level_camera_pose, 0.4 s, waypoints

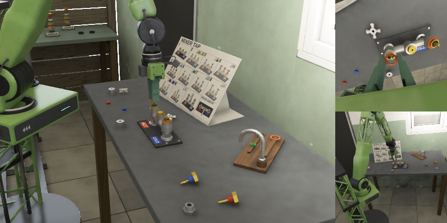R -45 525 1287, 4 99 -10, 35 -10 -93, 31. Base. Camera 616, 0 40 92, 100 0 0
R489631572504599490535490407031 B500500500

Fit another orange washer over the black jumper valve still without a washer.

R489635572504599490535490407027
